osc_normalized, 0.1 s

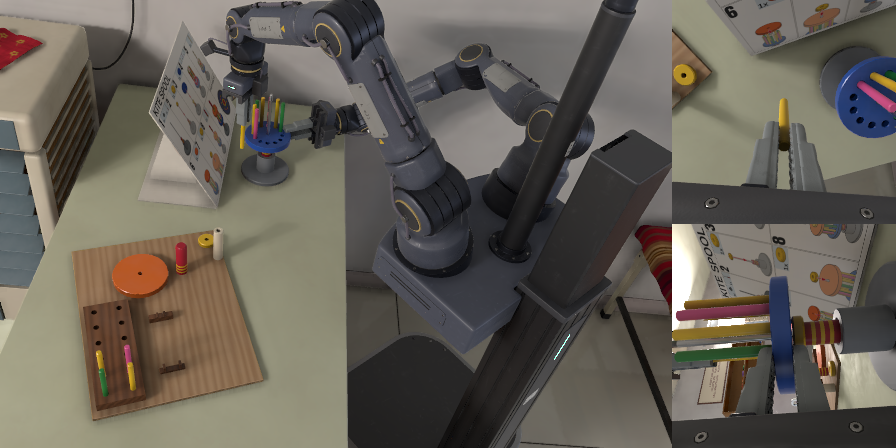R 577 110 110, 18 98 0, 0 0 -100, 14. L 534 280 241, 0 0 -100, 43 -90 0, 8. Base. Camera -441 1001 1100, 49 -54 -69, -64 -75 14

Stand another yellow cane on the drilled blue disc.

[0.000, 0.000, 0.000, 0.000, 0.000, 0.000, 1.00, 0.051, -0.107, -0.014, 0.001, 0.007, -0.017, 1.00, 0.000, 0.000, 0.000]
